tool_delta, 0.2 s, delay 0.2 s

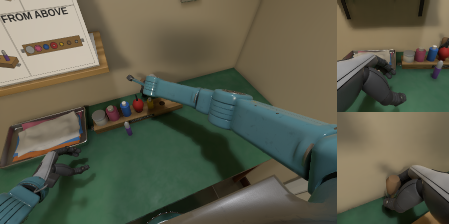R -121 549 564, -52 82 24, 42 0 91, 18, tips 15 30 124, 21 63 125, 4 64 125. L -287 503 187, 46 79 41, 67 0 -74, 52, tips 15 -14 124, 21 -81 126, 4 -80 125. Base. Head -20 53. Camera 1365, 0 80 61, 100 0 0

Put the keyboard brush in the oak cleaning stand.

R506500488498498498485t501511497i499493498m500496498 L500500500500500500501t500500500i500500500m500500500 B500500500
